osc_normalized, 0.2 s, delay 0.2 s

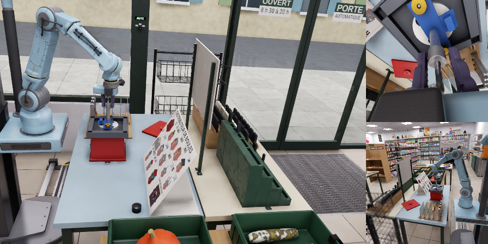R 428 -189 1055, 1 0 -100, -94 33 -1, 31. Base. Camera 433 -1578 1625, 22 88 -42, 98 -20 9

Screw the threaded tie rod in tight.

[-0.011, 0.033, 0.000, 0.001, 0.000, 0.605, 0.14, 0.000, 0.000, 0.000]
